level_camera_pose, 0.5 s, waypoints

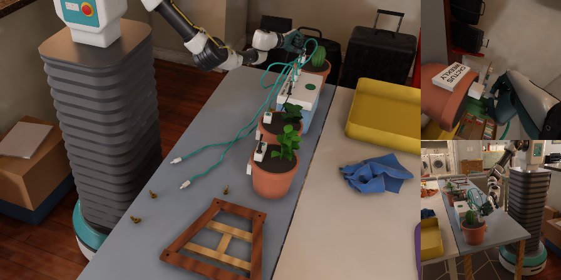R 417 866 1658, 92 35 -19, 21 -2 98, 0, tips 17 35 106, 19 56 108, 7 44 64, -10 41 57, -22 41 52. Base. Camera 1844, 1 63 77, 100 -2 0
R604716664592535481521498598000t500500500i500500500m500500500r500500500l500500500 B500500500

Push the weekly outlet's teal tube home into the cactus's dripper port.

R604719664592534483521491597000t505526481i507473477m500501499r500502499
